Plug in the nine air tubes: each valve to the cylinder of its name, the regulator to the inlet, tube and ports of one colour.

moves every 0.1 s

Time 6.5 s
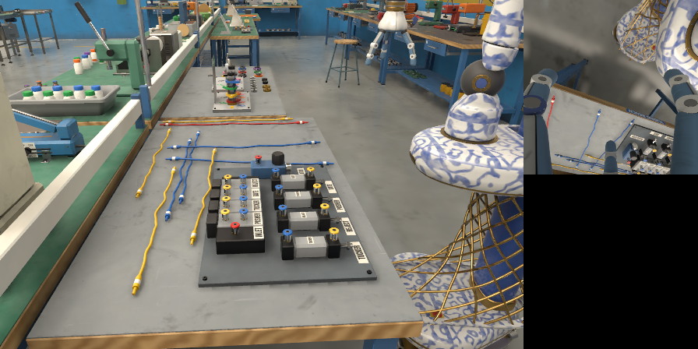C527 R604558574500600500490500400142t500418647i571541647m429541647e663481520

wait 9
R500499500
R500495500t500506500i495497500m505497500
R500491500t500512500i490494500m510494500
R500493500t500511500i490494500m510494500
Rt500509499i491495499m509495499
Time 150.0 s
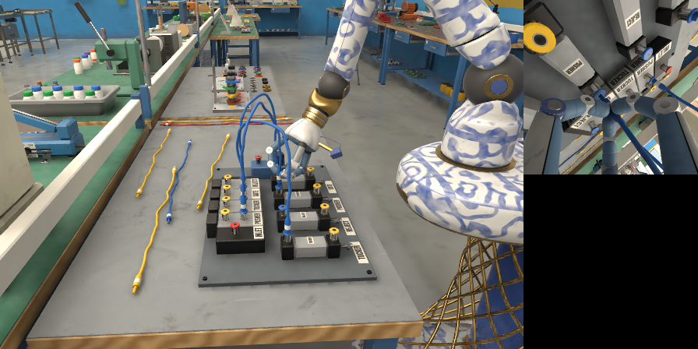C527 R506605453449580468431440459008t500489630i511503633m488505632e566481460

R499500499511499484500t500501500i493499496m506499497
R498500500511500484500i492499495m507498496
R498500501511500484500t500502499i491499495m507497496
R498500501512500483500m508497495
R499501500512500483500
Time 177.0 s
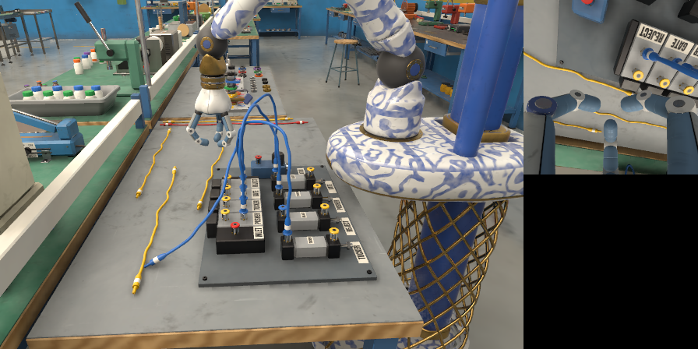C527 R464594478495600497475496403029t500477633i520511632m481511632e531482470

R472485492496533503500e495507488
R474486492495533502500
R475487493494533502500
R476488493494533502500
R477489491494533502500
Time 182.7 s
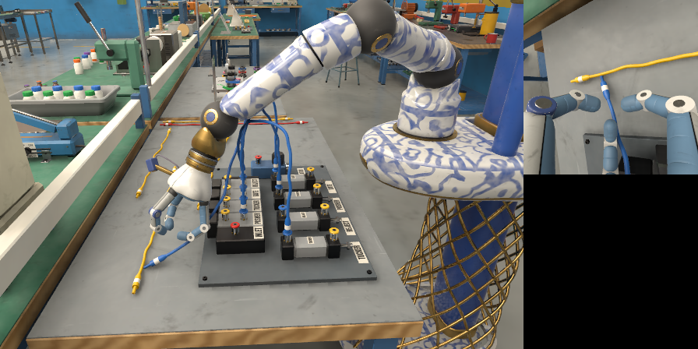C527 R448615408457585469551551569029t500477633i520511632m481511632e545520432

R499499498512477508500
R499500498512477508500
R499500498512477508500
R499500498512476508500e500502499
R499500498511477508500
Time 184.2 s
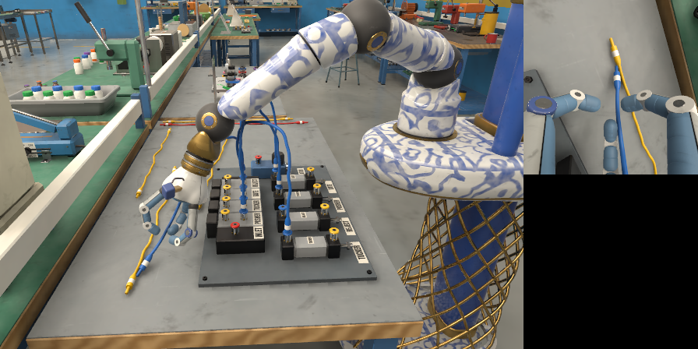C527 R447615406457586472430488570029t500477633i520511632m481511632e543520434

R499500499512476507500
R499500499512477507500
R499500499512477507500
R500500498512477508500
R500500498512477508500e500500500
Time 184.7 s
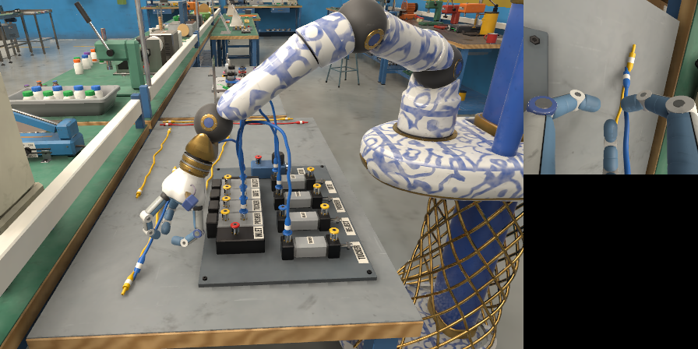C527 R446615405457586474411465530029t500477633i520511632m481511632e542520435

R500500499512477507500
R499500499512477507500
R499500499512477507500
R499500499512476507500
R500500499512477507500
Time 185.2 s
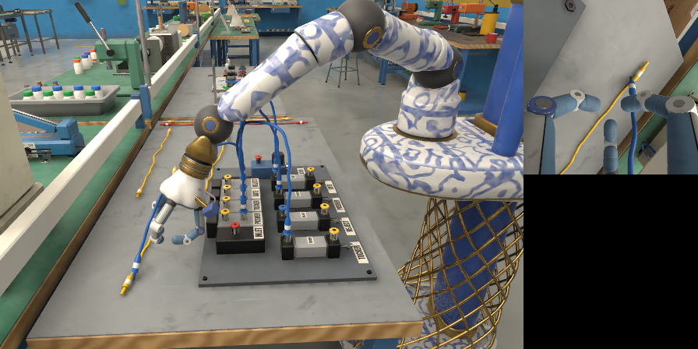C527 R446615404457587475414452483029t500477633i520511632m481511632e541520437

R499499499512477507500
R500500498512477507500
R499500499513476507500
R499500499513476507500e500501499
R499500499512477506500
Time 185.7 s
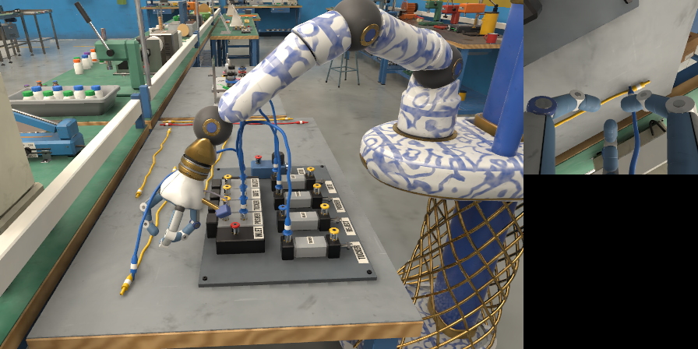C527 R446615404456587476437452439029t500477633i520511632m481511632e541520438

R500501499512477506500
R500501499513477507500
R500500499513477507500
R500500498513477506500m499501500
R499500499513476506500
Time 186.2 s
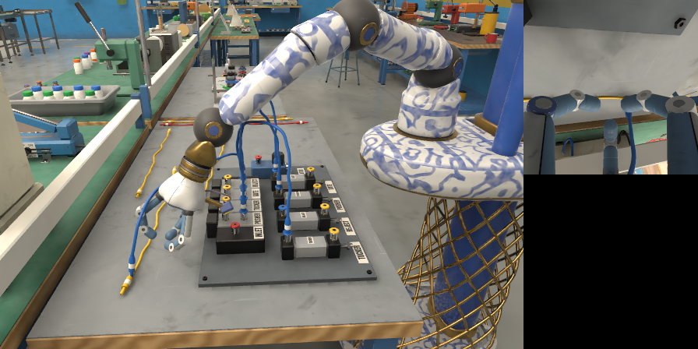C527 R445616403456587478474464410029t500477633i520511632m480511632e540520439

R499500499513476506500
R499500499513477506500
R499501499513477506500
R500501499513477506500m501500500
R500501499513477506500
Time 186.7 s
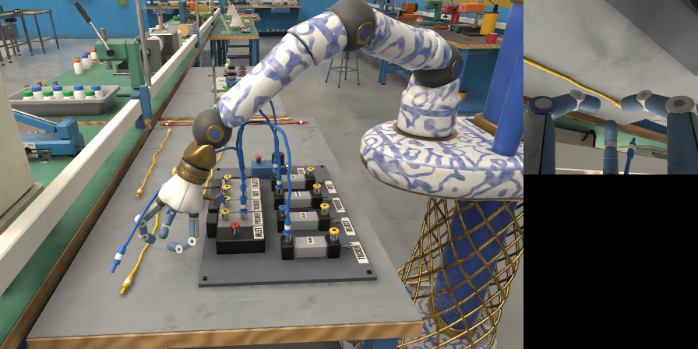C527 R445616403455587480518486403030t500477633i520511632m480512632e538520440

R499500499513477506500
R499501499513476506500
R499501499513477506500
R500501499513477506500
R500501499513477506500
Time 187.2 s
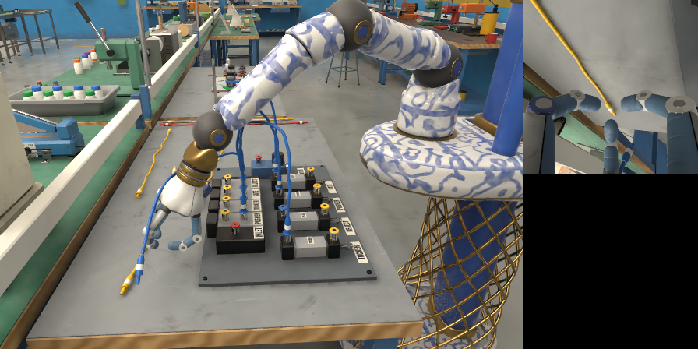C527 R444616402454587481556512418029t500477633i520511632m480512632e537520442

R500501499513477506500e500502498
R499501499514477506500
R500501499514477505500
R500501499514477505500
R499502500514477505500
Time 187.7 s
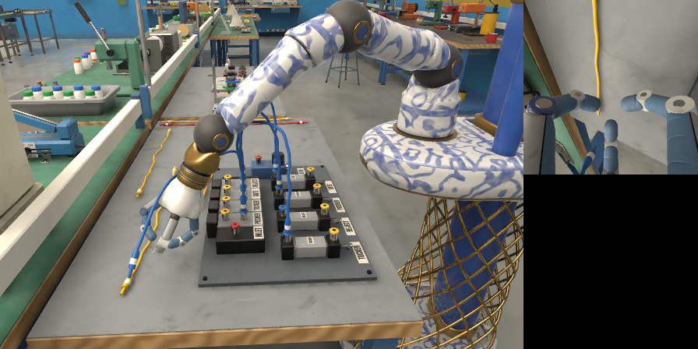C527 R444617402453586483581536454029t500477633i520511632m481512632e537521442

R499502499514477505500
R499501499513477505500
R500501499513477506500
R499502499514477506500
R499502499514477505500
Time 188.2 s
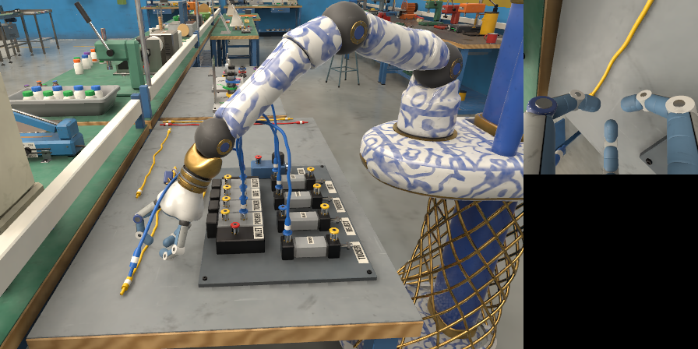C527 R444618401451586484587550501029t500477633i520511632m481512632e536522443

R499503500513479504500
R500501500508487503500
hold
hold
hold
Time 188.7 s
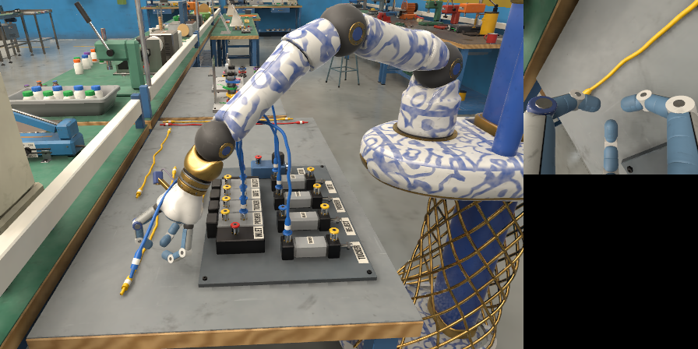C527 R443619401450586485582552525029t500477633i520511632m481512632e535523444

hold
R500500500
R499501500
R497507500
R496512499
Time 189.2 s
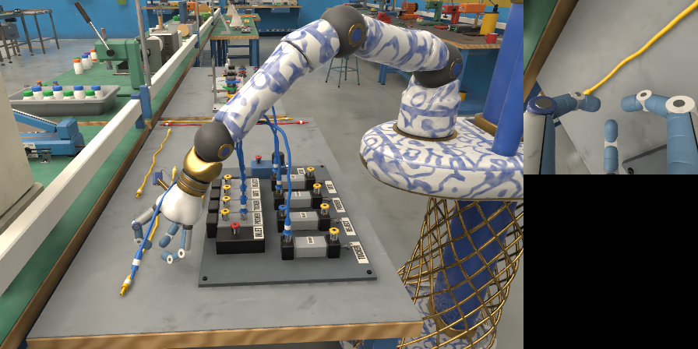C527 R443620401450586485582552525029t500477633i520511632m481512632e535524444

R497515499
R499514499
R501511500
R501507500t500503500i498499500m502498500
Rt500505500i496498500m504497500
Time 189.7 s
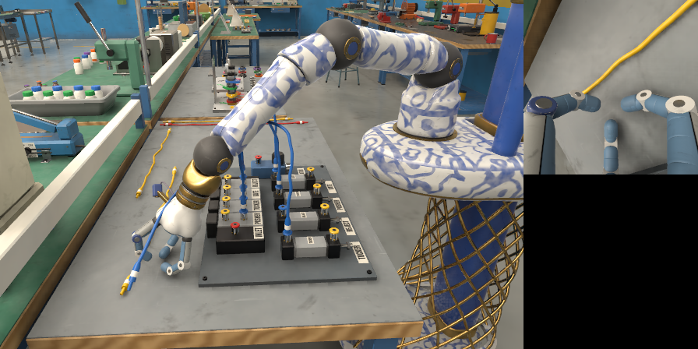C527 R442626401450586485582552524028t500478633i519511632m481511632e534530443

R500501500
Rt500504500i496498500m504498500
Rt500504500i496498500m504498500
Ri496498500m504498500
Rt500504500i496498500m504498500
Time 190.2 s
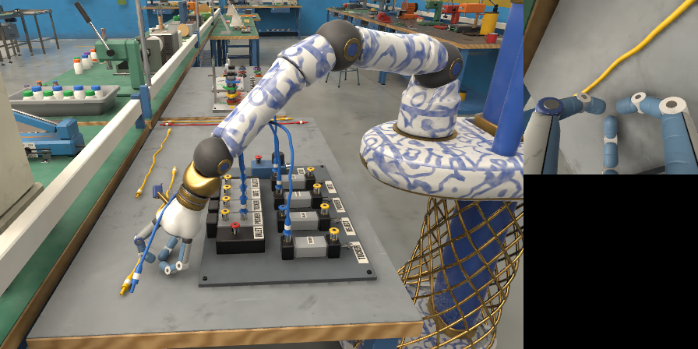C527 R442627401450586485582552524015t500485633i514508632m487508633e534530443

Rt500504500i496498500m504497500
Rt500504500i496498500m504497500
Rt500505500i496497500m504497500
Rt500505500i496497500m505498500
Rt500505500i496497500m505498500
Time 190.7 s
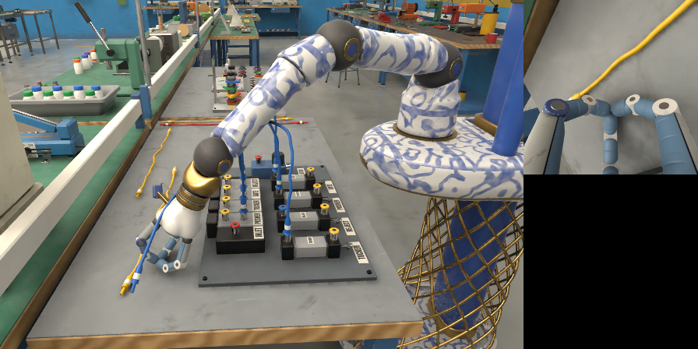C527 R442627401450586485582552524002t500492633i508505633m492504633e534530443

R500499500t500504500i495498500m504498500
R500495500t500503498i497498497m503498497
R500491500t500504497i496497496m505497496
R500488501i495497496
R500487500i495497497
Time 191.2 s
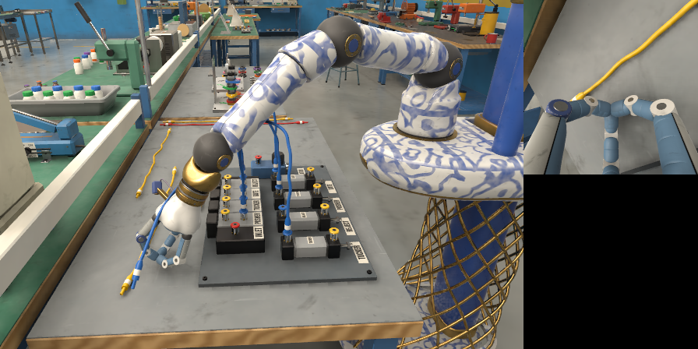C527 R442624401450586485582552524000t500493633i507504633m494505633e534528443

R500483500
R500482500
R500488500
hold
R500499500
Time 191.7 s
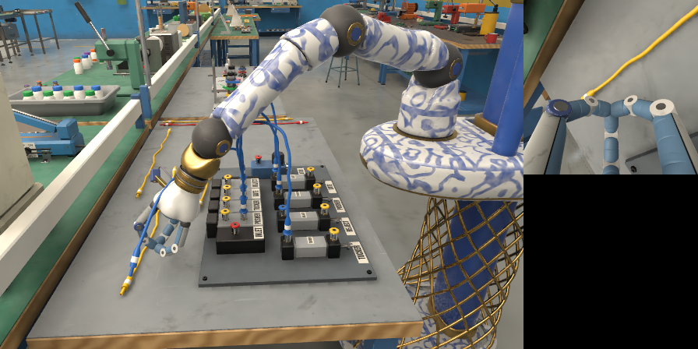C527 R442617401450586485582552524000t500493633i507504633m494505633e535523444

hold
hold
hold
hold
hold
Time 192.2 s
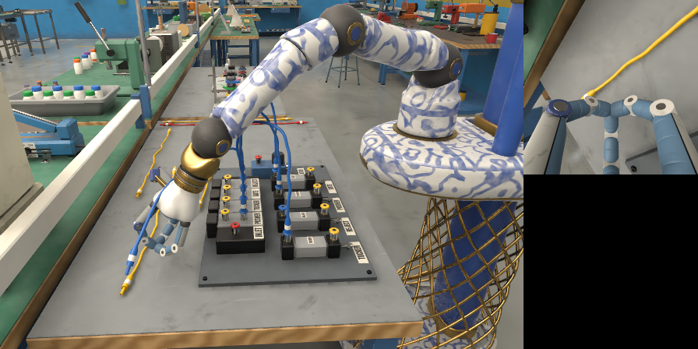C527 R442617401450586485582552524000t500493633i507504633m494505633e535523444

Ri496498498
Rt500503498
Rt500501498i498499498m502498497
Rt500493499i505503499m495502499
Rt500486499i512507499m488506499
Rt500485500i513508500m487507500
